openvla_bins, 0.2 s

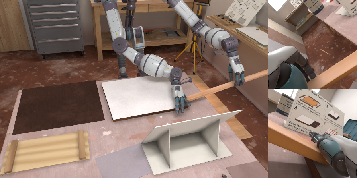R 293 141 1466, 4 99 15, -18 15 -97, 35, tips 75 127 91, 37 177 119, 7 189 125. L 660 -47 1501, 15 80 58, -28 -53 80, 28, tips 22 -33 153, 30 -81 154, 6 -81 154. Base. Camera 1678, 2 -82 -57

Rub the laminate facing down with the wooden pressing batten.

139 126 131 128 128 128 82 129 127 128 128 128 128 128 128 128 139 126 131 128 128 128 28 128 128 128 128 128 128 128 128 128 128 128 128
